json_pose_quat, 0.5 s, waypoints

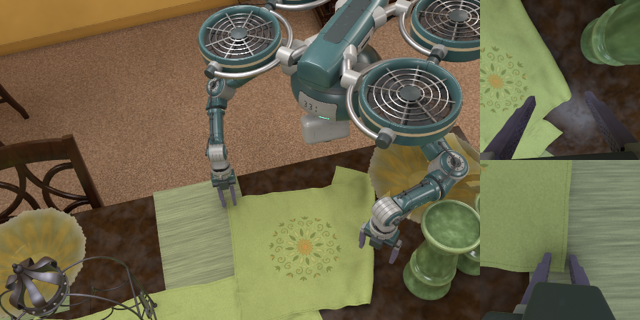R 357 -231 20, 20 18 -96, 65 -76 -1, 28. L 356 316 209, 0 0 -100, 0 100 0, 80. Camera 976 459 1510, -43 -41 -80, -56 82 -12
{"right": {"position": [0.357, -0.231, 0.020], "rotation": [0.051, -0.930, -0.340, -0.128], "gripper": 0.028}, "left": {"position": [0.356, 0.316, 0.209], "rotation": [0.000, 0.000, 1.000, 0.000], "gripper": 0.080}}

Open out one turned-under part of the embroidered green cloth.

{"right": {"position": [0.357, -0.231, 0.016]}}
